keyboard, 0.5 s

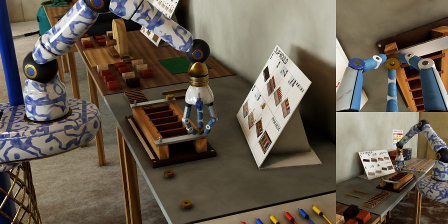R 57 687 1565, -1 100 0, -84 -1 55, 27, tips 0 -21 147, 19 11 146, -19 11 146. Base. Camera 1638, -2 37 93, 100 7 0

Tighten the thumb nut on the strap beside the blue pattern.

> f1 e53 x20 thumb 0 19 -11 index -24 -12 -16 middle 22 -14 -15
